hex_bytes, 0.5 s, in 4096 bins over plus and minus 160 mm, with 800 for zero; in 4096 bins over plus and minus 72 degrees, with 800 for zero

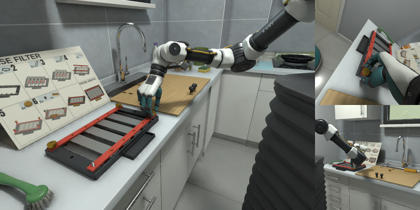R -26 314 613, 0 100 1, -56 1 -83, 28, tips 15 25 125, 24 68 125, 6 68 125, -10 40 66, -22 40 59. Base. Camera 359, -1 43 91, 100 2 0

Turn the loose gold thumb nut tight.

7F88147F87FB808501B6A800800800800800800800800800800800800800800800800800800
